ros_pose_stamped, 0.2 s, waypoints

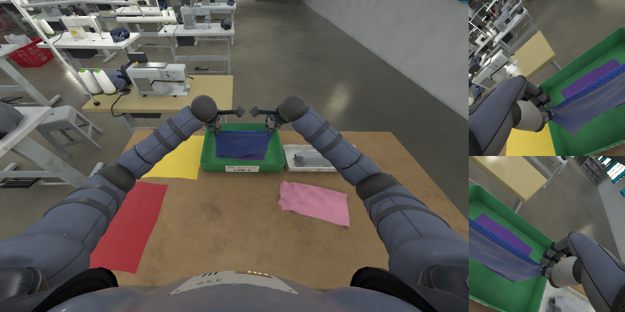R 614 -148 222, 5 0 -100, 100 0 5, 0, tips 15 45 122, 21 58 125, 4 57 124, -12 54 122, -27 56 110. L 616 69 221, 5 0 -100, -100 0 -5, 0, tips 16 -45 122, 20 -57 125, 4 -54 124, -12 -52 122, -28 -54 110. Base. Head 0 52. Camera 126 0 675, 61 0 -79, 0 -100 0
right_pose: {position: {x: 0.6142, y: -0.1476, z: 0.2217}, orientation: {x: 0.706, y: 0.708, z: 0.019, w: 0.018}}
right_gripper: {position: 0.0000}
right_thumb: {thumb_x: 0.0154, thumb_y: 0.0450, thumb_z: 0.1219}
right_index: {index_x: 0.0211, index_y: 0.0579, index_z: 0.1249}
right_middle: {middle_x: 0.0040, middle_y: 0.0568, middle_z: 0.1236}
right_ring: {ring_x: -0.0122, ring_y: 0.0540, ring_z: 0.1216}
right_little: {little_x: -0.0272, little_y: 0.0560, little_z: 0.1095}
left_pose: {position: {x: 0.6155, y: 0.0694, z: 0.2208}, orientation: {x: -0.708, y: 0.706, z: -0.019, w: 0.019}}
left_gripper: {position: 0.0000}
left_thumb: {thumb_x: 0.0156, thumb_y: -0.0445, thumb_z: 0.1221}
left_index: {index_x: 0.0205, index_y: -0.0575, index_z: 0.1252}
left_middle: {middle_x: 0.0036, middle_y: -0.0544, middle_z: 0.1242}
left_ring: {ring_x: -0.0123, ring_y: -0.0520, ring_z: 0.1218}
left_little: {little_x: -0.0276, little_y: -0.0539, little_z: 0.1095}
base: {forward: 0.0000, left: 0.0000, turn_left: 0.000}
head: {pan: -0.002, tilt: 0.909}

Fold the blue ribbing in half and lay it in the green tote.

right_pose: {position: {x: 0.6140, y: -0.1474, z: 0.2210}, orientation: {x: 0.706, y: 0.708, z: 0.019, w: 0.018}}
right_thumb: {thumb_x: 0.0171, thumb_y: 0.0569, thumb_z: 0.1167}
right_index: {index_x: 0.0199, index_y: 0.0482, index_z: 0.1218}
right_middle: {middle_x: 0.0041, middle_y: 0.0558, middle_z: 0.1234}
right_ring: {ring_x: -0.0123, ring_y: 0.0546, ring_z: 0.1216}
right_little: {little_x: -0.0272, little_y: 0.0559, little_z: 0.1095}
left_pose: {position: {x: 0.6153, y: 0.0695, z: 0.2203}, orientation: {x: -0.708, y: 0.706, z: -0.019, w: 0.019}}
left_thumb: {thumb_x: 0.0168, thumb_y: -0.0573, thumb_z: 0.1163}
left_index: {index_x: 0.0200, index_y: -0.0464, index_z: 0.1212}
left_middle: {middle_x: 0.0039, middle_y: -0.0518, middle_z: 0.1230}
left_ring: {ring_x: -0.0124, ring_y: -0.0519, ring_z: 0.1218}
left_little: {little_x: -0.0277, little_y: -0.0539, little_z: 0.1095}
